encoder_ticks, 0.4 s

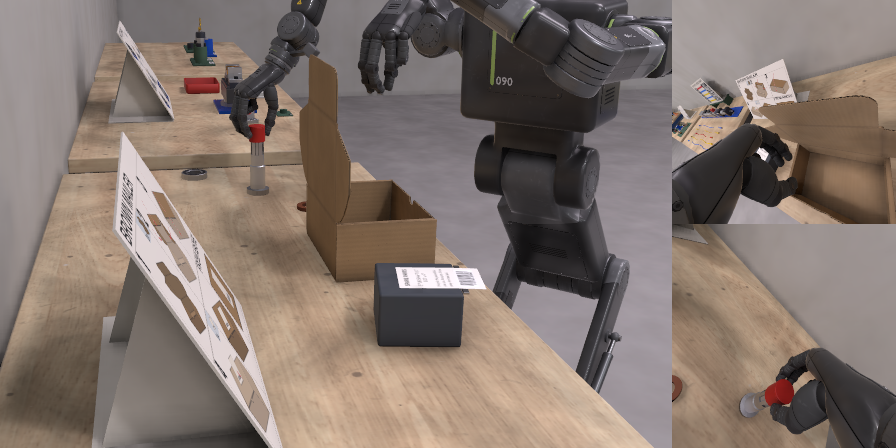R joints -1 141 -40 130 34 -18 115, 321 -484 135, 0 0 -100, 89 -47 0, 26, tips 15 25 124, 24 67 125, 6 66 125, -10 43 56, -22 42 50. L joints 91 0 -60 85 47 -110 67, 497 -73 292, 0 0 -100, -100 0 0, 22, tips 15 -28 124, 24 -65 125, 6 -65 125, -10 -40 66, -22 -39 60. Torso joints 304. Base. Camera 1673 645 495, -79 -54 -31, -57 82 1
2037,3654,1593,3532,2439,1846,3358,26,15,25,124,24,67,125,6,66,125,-10,43,56,-22,42,50,3087,2045,1361,3018,2585,794,2813,22,15,-28,124,24,-65,125,6,-65,125,-10,-40,66,-22,-39,60,304,0,0,2048

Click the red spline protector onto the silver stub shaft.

2035,3621,1595,3531,2424,1818,3355,11,18,49,117,22,54,121,6,56,122,-10,44,56,-22,41,51,3087,2045,1362,3018,2585,794,2813,22,15,-28,124,24,-66,125,7,-65,125,-10,-40,66,-22,-39,60,304,0,0,2048
